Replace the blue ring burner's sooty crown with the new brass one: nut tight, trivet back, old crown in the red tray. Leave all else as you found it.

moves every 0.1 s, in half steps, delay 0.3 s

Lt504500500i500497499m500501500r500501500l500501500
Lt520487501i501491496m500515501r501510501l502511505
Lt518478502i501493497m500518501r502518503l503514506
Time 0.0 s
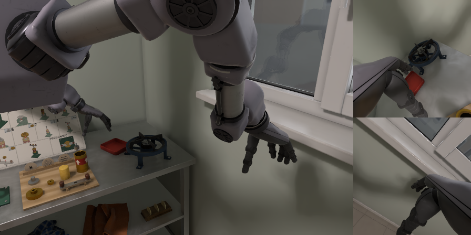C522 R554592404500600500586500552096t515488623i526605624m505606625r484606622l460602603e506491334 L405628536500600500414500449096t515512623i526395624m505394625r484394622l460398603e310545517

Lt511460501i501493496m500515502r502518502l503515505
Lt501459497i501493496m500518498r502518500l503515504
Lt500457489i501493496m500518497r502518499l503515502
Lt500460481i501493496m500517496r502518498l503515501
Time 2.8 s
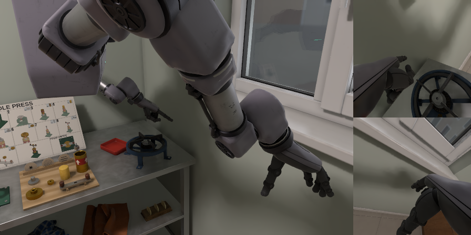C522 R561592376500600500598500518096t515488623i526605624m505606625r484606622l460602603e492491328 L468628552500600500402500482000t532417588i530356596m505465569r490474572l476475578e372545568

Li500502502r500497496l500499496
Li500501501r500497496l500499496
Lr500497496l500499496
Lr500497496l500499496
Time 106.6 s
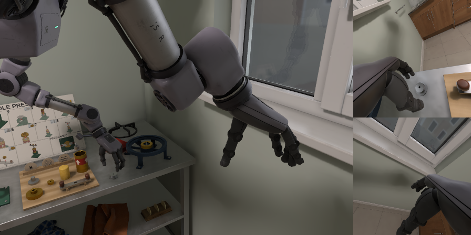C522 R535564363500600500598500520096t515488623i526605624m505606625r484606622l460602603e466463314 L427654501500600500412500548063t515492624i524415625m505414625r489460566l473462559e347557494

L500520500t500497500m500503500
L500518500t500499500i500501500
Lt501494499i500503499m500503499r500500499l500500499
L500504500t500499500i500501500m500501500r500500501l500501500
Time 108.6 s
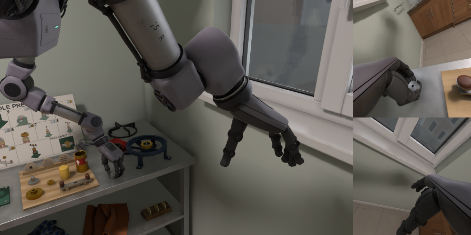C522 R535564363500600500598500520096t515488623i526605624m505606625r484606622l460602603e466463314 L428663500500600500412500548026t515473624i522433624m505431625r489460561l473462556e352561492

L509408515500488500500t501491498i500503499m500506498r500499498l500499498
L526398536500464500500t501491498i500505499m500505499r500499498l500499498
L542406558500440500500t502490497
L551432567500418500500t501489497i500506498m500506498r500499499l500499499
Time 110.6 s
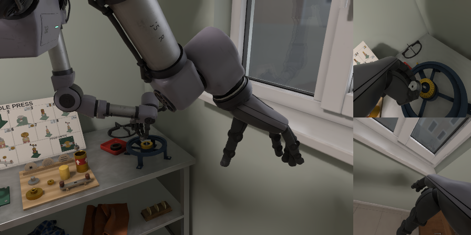C522 R535564363500600500598500520096t515488623i526605624m505606625r484606622l460602603e466463314 L459637542502600500566499425023t515471624i522434625m505433625r488457555l472460551e399572490

L505512506497428504500
L501508502496458502500
hold
hold
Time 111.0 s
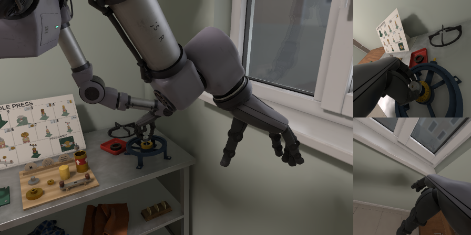C522 R535564364500600500598500520096t515488623i526605624m505606625r484606622l460602603e466463314 L461640545501600501599500488023t515471624i522434625m505433625r488457555l472460551e417568502

hold
hold
L500502500
L501506502
L501508502
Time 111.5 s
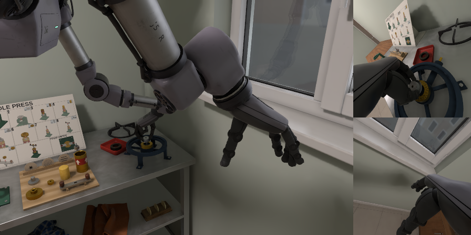C522 R535564363500600500598500520096t515488623i526605624m505606625r484606622l460602603e466463314 L461641545500600500600500500023t515471624i522434625m505433625r488457555l472460551e421567506

L501510502
L500510500
L500510500
L500510500
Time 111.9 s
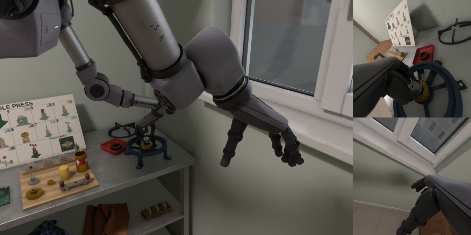C522 R535564363500600500598500520096t515488623i526605624m505606625r484606622l460602603e466463314 L461642545500600500600500500023t515471624i522434625m505433625r488457555l472460551e421567506

L500510500
hold
hold
L499502498500504500500
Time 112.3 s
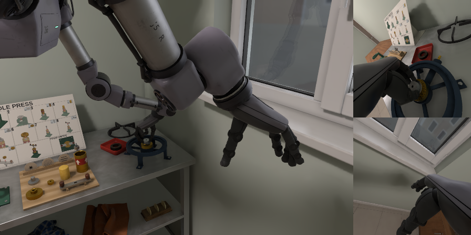C522 R535564363500600500598500520096t515488623i526605624m505606625r484606622l460602603e466463314 L461644545500600500600500500023t515471624i522434625m505433625r488457555l472460551e423566506

L500502500500522500500t502485496m500507498
L499502498500546500500t502484495i499507498
L501502497502578499500
L501502497502604499500
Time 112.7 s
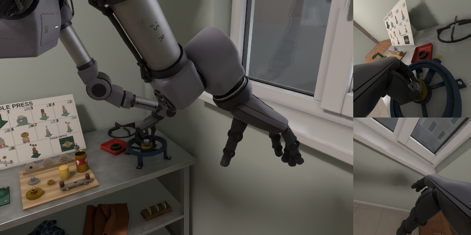C522 R535564364500600500598500520096t515488623i526605624m505606625r484606622l460602603e466463314 L461644545500600500600500499023t515472624i522435625m505434625r488457555l472460551e423566506

L499502498502620499500
L499500498500622500500
L498500496500624500500
L497500499502624499500
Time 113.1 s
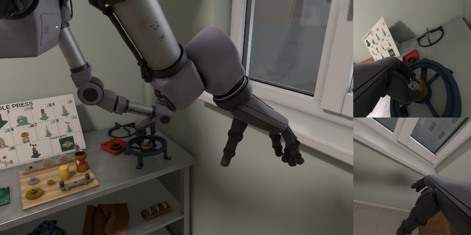C522 R535564363500600500598500520096t515488623i526605624m505606625r484606622l460602603e467463314 L462645545500600500587500450022t516471624i522435625m505434625r488457555l472460551e415570498

L497500499501624497500t499485496
L497500499501624497500
L496502500499622498500
L496502500499620498500
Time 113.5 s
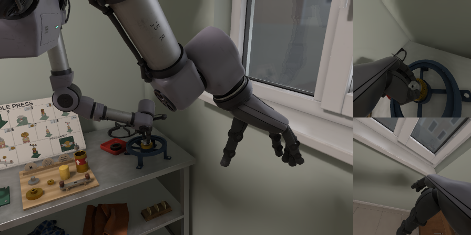C522 R535564363500600500598500520096t515488623i526605624m505606625r484606622l460602603e467463314 L462645544499600499518500402022t517471624i522435625m505434625r488457555l472460551e394572491

L496500502499612498500
L496500502499602498500
L497500504499596498500
L497500504499594498500
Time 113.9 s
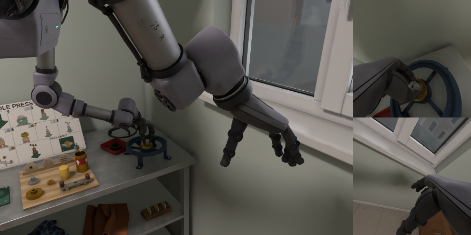C522 R535564363500600500598500520096t515488623i526605624m505606625r484606622l460602603e466463314 L462645544499600500436499423022t516472624i522435624m505434625r488457555l472460551e375569497

L499500503499594498500
L499502503498598501500t498484495
L500502504498604501500
L500502504498610501500
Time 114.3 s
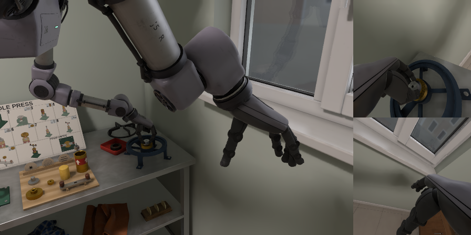C522 R535564363500600500598500520096t515488623i526605624m505606625r484606622l460602603e466463314 L461645543500600501401500483022t516472624i522435624m505434625r488457555l472460551e368565512

L500500504498616501500
L502500504498622501500
L502500504498624501500
L504500503498622501500
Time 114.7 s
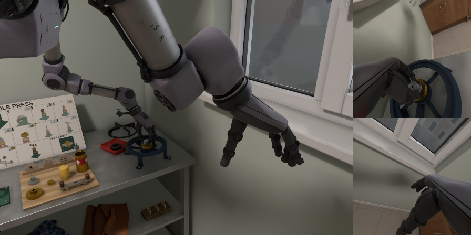C522 R535564363500600500598500520096t515488623i526605624m505606625r484606622l460602603e467463314 L461645544500600501415499553022t516472624i522436624m505434624r488457555l472460551e376561529

L505502502498622501500
L505502502499622503500
L504500500499624503500
L505500497501610502500
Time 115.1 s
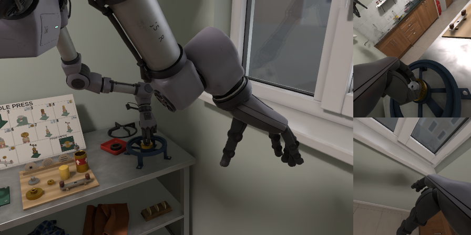C522 R535564364500600500598500520096t515488623i526605624m505606625r484606622l460602603e467463314 L460645544501600501487499599022t515471624i522435624m505434625r488457555l472460551e399562531

L505500496501594502500
L505500496501564502500
L502500495501532502500
L502500495
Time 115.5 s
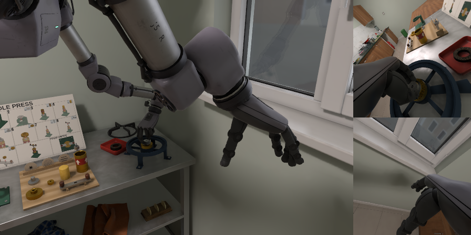C522 R535564364500600500598500520096t515488623i526605624m505606625r484606622l460602603e467463314 L461645545501600500566500575022t515471624i522435624m505433625r488457555l472460551e420563521

hold
hold
L499500498
hold
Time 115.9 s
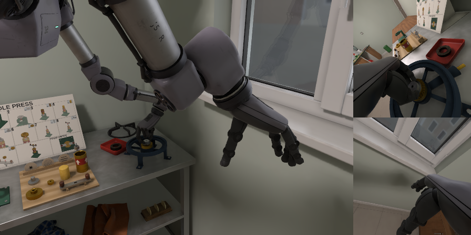C522 R535564364500600500598500520096t515488623i526605624m505606625r484606622l460602603e466463314 L461645545500600500584500553022t515471624i522435625m505434625r488457555l472460551e424563516

hold
L501500497
L500500500
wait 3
L500500496t501489497i500504499m500505498
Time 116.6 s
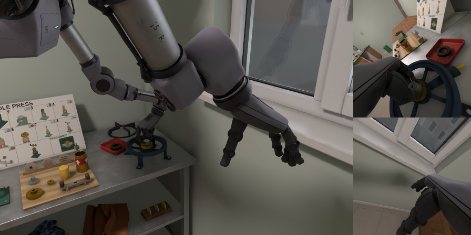C522 R535564363500600500598500520096t515488623i526605624m505606625r484606622l460602603e466463314 L461645545500600500584500554022t514471624i522435625m505433625r488457555l472460551e424563516

L502500495500496500500t500497500i500501500m500502500
L502500495500478500500t500501500i500499500m500499500
L500498496500454500500
L499498498500420500500i500499500m500499500
L497500499500394500500t500500499i500499500m500499500
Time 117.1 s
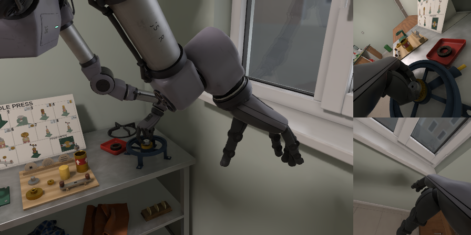C522 R535564364500600500598500520096t515488623i526605624m505606625r484606622l460602603e466463314 L461645545500600500583500556024t515473624i522435625m505433625r488457555l472460551e424563516

L498500501499382498500t500502500i500497500m500496500
L497500499497380499500t500503500i500496500
L499500498497376499500i500498500
L500498500498378496500t500503500i500499500r500501503l500501502
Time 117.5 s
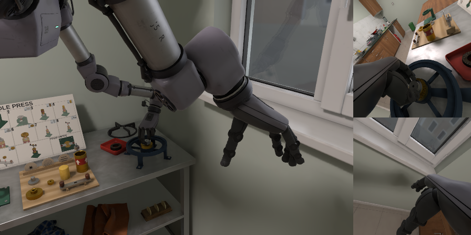C522 R535564364500600500598500520096t515488623i526605624m505606625r484606622l460602603e466463314 L461645545499600501536499593027t514474624i522433625m505432625r488457555l472460551e416563524

L499498498500376496500i500499500m500499500r500501505l500501504
L497500499499380498500r500501505l500501505
L499500498499384498500t501501500i500498500r500501506l500501505
L502500499500392496500r500501505l500501504
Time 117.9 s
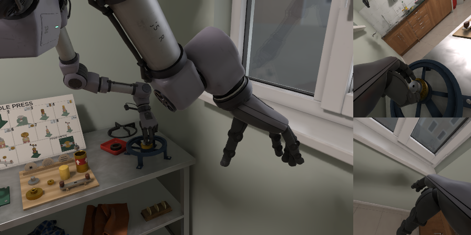C522 R535564363500600500598500520096t515488623i526605624m505606625r484606622l460602603e466463314 L461644544499600501451499587034t514478624i523430625m505428625r488458557l472460552e392562532

L502500499503396496500r500501504l500501503
L502500499503402496500l500501502
L504498498503404496500r500500501
L502500499504404498500r500500501
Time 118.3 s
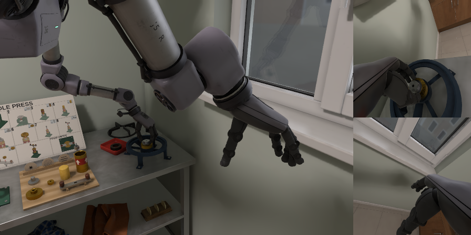C522 R535564364500600500598500520096t515488623i526605624m505606625r484606622l460602603e466463314 L461645544499600499403499524036t515479624i523428625m505428625r489459564l473462558e372561526

L502500499503406501500
L504500498503400501500
L503500501504392500500
L504500500504386500500
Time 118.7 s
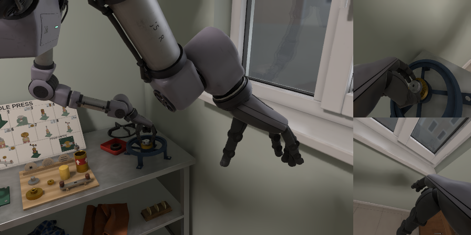C522 R535564363500600500598500520096t515488623i526605624m505606625r484606622l460602603e466463314 L461644544500600499409499458036t515479624i523428625m505428625r489460566l473462559e368566509

L504500503503380501500
L504498503503380501500
L501498502504378503500
L501498502502378504500
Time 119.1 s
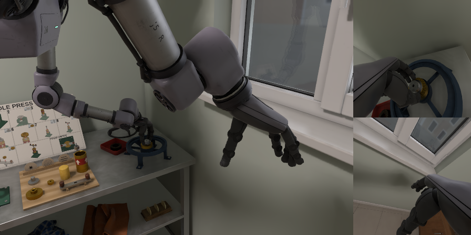C522 R535564363500600500598500520096t515488623i526605624m505606625r484606622l460602603e466463314 L461645544500600498466499406036t515479624i523428625m505428625r489460566l473462559e378570495

L501498502502378504500
L501498502502378504500
L500498500499380503500
L499498503499388503500
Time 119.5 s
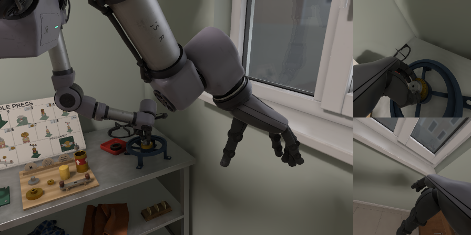C522 R535564363500600500598500520096t515488623i526605624m505606625r484606622l460602603e466463314 L461645544501600499551499414036t515479624i523428625m505428625r489460566l473462559e398572492

L499500503499406503500
L498500501499432503500
L500498500499466503500
hold
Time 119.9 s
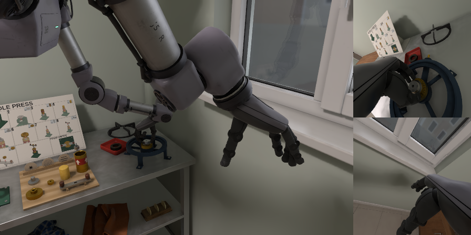C522 R535564363500600500598500520096t515488623i526605624m505606625r484606622l460602603e466463314 L461645545501600501598499478036t515479624i523428625m505428625r489460566l473462559e418569501

L500500500498498501500
hold
hold
Lt500498500i500502500m500503500
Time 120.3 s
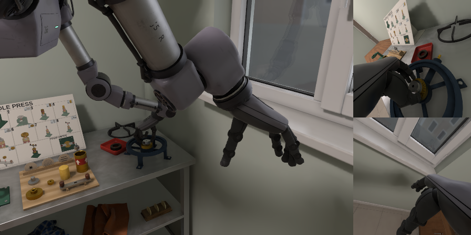C522 R535564363500600500598500520096t515488623i526605624m505606625r484606622l460602603e466463314 L461645544500600500600500500036t515479624i523428625m505428625r489460566l473462559e423566506

Lt500494500i500505500m500506500
Lt500491500i499508500m500509500
L500500500500506500500t500490500i499510500m500505500
L500500500500522500500t500499499i500499500m500501499
L500502500500546500500t501493497i500500499m500505497r500500498l500500498
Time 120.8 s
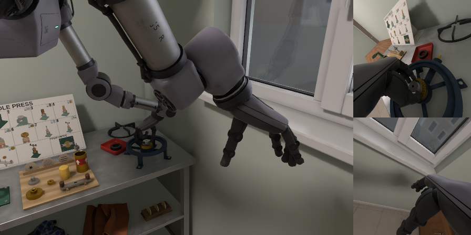C522 R535564363500600500598500520096t515488623i526605624m505606625r484606622l460602603e466463314 L461645545500600500600500501032t515477624i523430625m505431625r489460566l473462559e423566506

L500502500500578500500t501490497i500501499m500506497r500500497
L501502497500606500500i500503499l500500497
L501502497502620499500t500489497i500503499m500508497r500500497
L499500498502622499500t500487497i500504499m500509497r500500497l500500498
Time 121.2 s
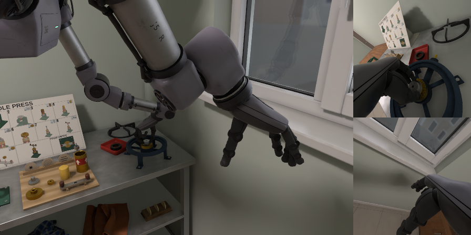C522 R535564364500600500598500520096t515488623i526605624m505606625r484606622l460602603e466463314 L461645545500600500599500484027t515474624i522433625m505431625r489460566l473462559e421567504

L499500498499622498500l500500498
L499500498499624498500t500485497i500506499m500511497r500500497l500500498
L499502498501624497500t500485496l500499498
L499502498501622497500
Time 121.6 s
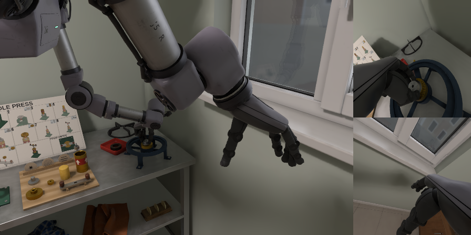C522 R535564363500600500598500520096t515488623i526605624m505606625r484606622l460602603e467463314 L461645544500600500558500419026t516473624i522434625m505431625r489460562l473462556e405572493

L497502499499620498500r500499498l500499498
L497502499499622498500
L497502499499610498500
L496502500499600498500r500499499l500499499
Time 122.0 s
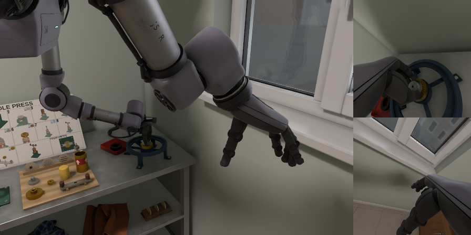C522 R535564363500600500598500520096t515488623i526605624m505606625r484606622l460602603e466463314 L462645544499600500475500403025t515473624i522434625m505431626r489460559l473462553e383571492

L496502502497594499500
L498502501497594499500
L498502501498596501500
L498502501498596501500
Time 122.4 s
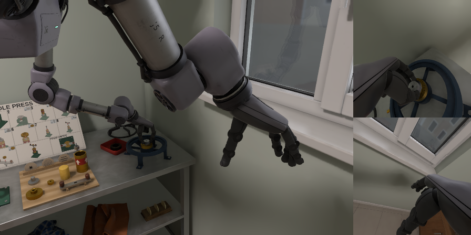C522 R535564363500600500598500520096t515488623i526605624m505606625r484606622l460602603e466463314 L461645544499600501412500452025t515473624i522434625m505431626r488458557l473461552e370567504

L498502501498602501500
L496502502496610502500
L498502501496616502500
L499502503498620501500
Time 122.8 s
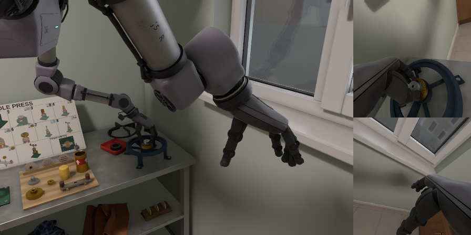C522 R535564363500600500598500520096t515488623i526605624m505606625r484606622l460602603e467463314 L461645544500600501401500517025t515473624i522434625m505431626r488458557l472460551e370563521

L499502503498624501500
L499502503499622503500
L501502502499620503500
L501502502499620503500
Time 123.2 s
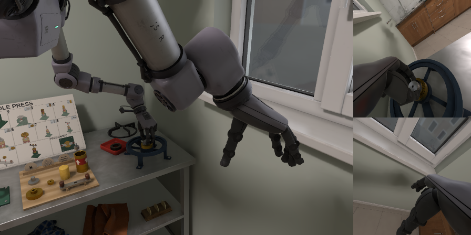C522 R535564364500600500598500520096t515488623i526605624m505606625r484606622l460602603e467463314 L461645544501600501445499584025t516473624i522434625m505431626r488458557l472460551e386561532

L500502500502622504500
L500500500502612504500
L500500500501592502500
L500500500501564502500
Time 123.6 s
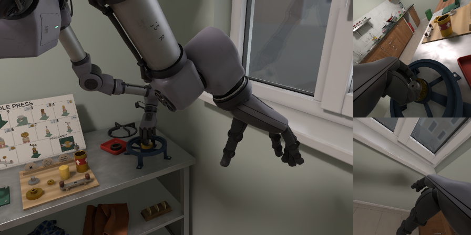C522 R535564363500600500598500520096t515488623i526605624m505606625r484606622l460602603e467463314 L461645544501600500530500596025t516472624i522434625m505431626r488458557l472460551e412562526

L499500498501530502500
hold
hold
Lt500489498i500505499m500509497r500499499
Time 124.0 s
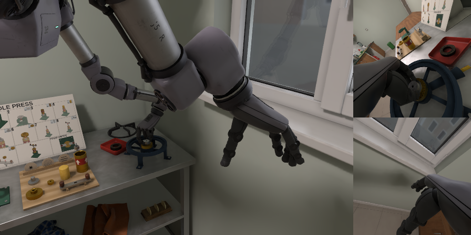C522 R535564363500600500598500520096t515488623i526605624m505606625r484606622l460602603e467463314 L461645545501600499582500557025t515472624i522434625m505431626r488458557l472460551e424563517

L499500498502496499500t500496499i500501499m500503499r500499500
L500498500502478499500t500500499i500499500m500499500r500501500
L500498500500454500500t500500499r500501501
L500498500500420500500t501500500i500499500m500498500
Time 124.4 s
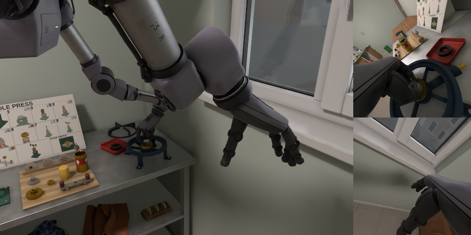C522 R535564364500600500598500520096t515488623i526605624m505606625r484606622l460602603e466463314 L461645545500600499584500554025t515473624i522434625m505431626r488458556l472460551e425563516

L497498499500394500500t500501500i500499500m500498500
L498498501500382500500t500503500i500497500m500496500
L498498501499378498500i500496500
L499498498498376496500r500501502l500501502
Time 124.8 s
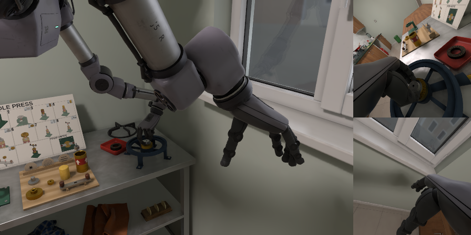C522 R535564363500600500598500520096t515488623i526605624m505606625r484606622l460602603e466463314 L461645544500600501563499578028t515474624i522433625m505430626r488458557l472460551e421563521

L499498498498378496500t500501500m500500499r500501505l500501504
L501498497498376496500r500501505l500501505
L501500497498378496500t500501501i500499501r500501506l500501505
L499500498498384496500l500501504
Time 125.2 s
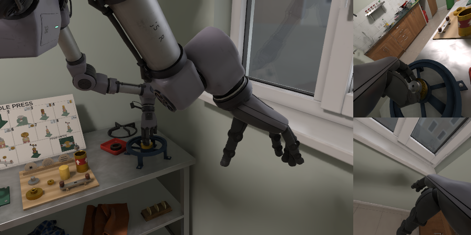C522 R535564364500600500598500520096t515488623i526605624m505606625r484606622l460602603e466463314 L461645544499600502483498598035t515477624i523429625m505426626r488458557l472461552e399562530

L502500499500392496500r500500503
L504498498503396496500m500501500
L504498498503400496500r500500501l500500501
L504498498503404496500
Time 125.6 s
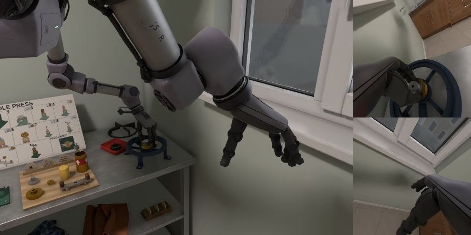C522 R535564363500600500598500520096t515488623i526605624m505606625r484606622l460602603e466463314 L461645544498600500414498550036t515478624i523428626m505427625r489460564l473462558e376561529

L502500499502406499500
L502500499502406499500
L503500501504402498500
L504500500504392500500
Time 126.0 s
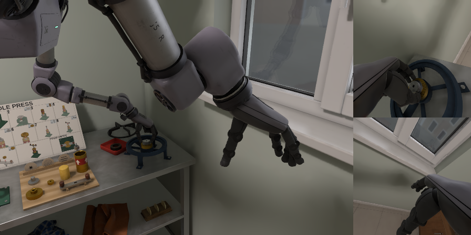C522 R535564363500600500598500520096t515488623i526605624m505606625r484606622l460602603e466463314 L461645544499600499402499481036t515478625i523428626m505428625r489460566l473462559e368565513

L504500500503386501500
L504498500503380501500
L503498501503378501500
L503498501503378501500
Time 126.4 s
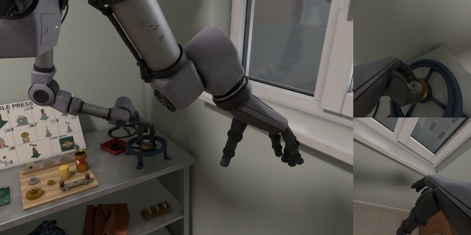C522 R535564363500600500598500520096t515488623i526605624m505606625r484606622l460602603e466463314 L461645544500600499438499422036t515478625i523428626m505428625r489460566l473462560e374569498

L502498504504378503500
L501498502502378504500
L501498502499376503500
L501498502499376503500
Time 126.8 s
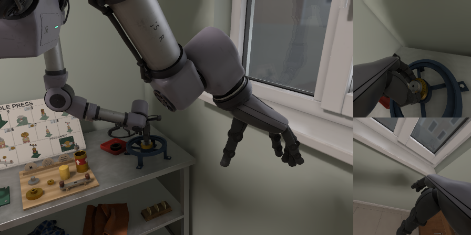C522 R535564363500600500598500520096t515488623i526605624m505606625r484606622l460602603e466463314 L461645544501600499519499402036t515478625i523428626m505428625r489460566l473462560e393572491

L499498503500388504500
L500500500499406503500
L498500501499432503500
L499498503499466503500
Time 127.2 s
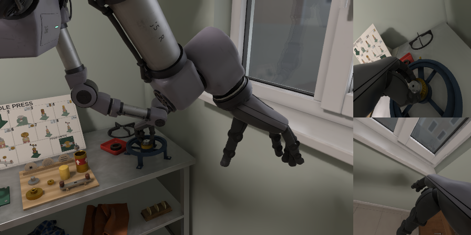C522 R535564363500600500598500520096t515488623i526605624m505606625r484606622l460602603e466463314 L461645544502600500588499452036t515478625i523428626m505428625r489460566l473462560e414570498

hold
hold
L500500500
Lt500496500i500505500m500503501
